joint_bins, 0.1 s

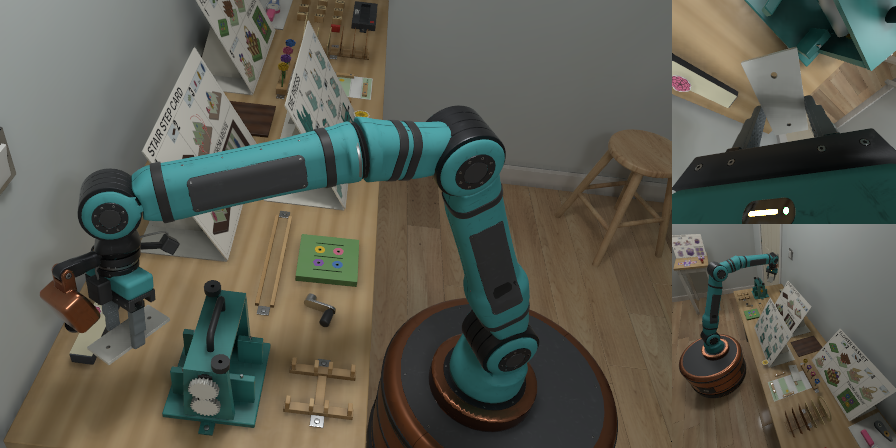R joints 0 18 79 14 80 -35, 855 49 949, 5 23 -97, -55 82 17, 55. Camera 801 752 1783, -28 -69 -66, -95 30 9

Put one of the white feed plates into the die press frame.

129 129 127 129 134 114 104
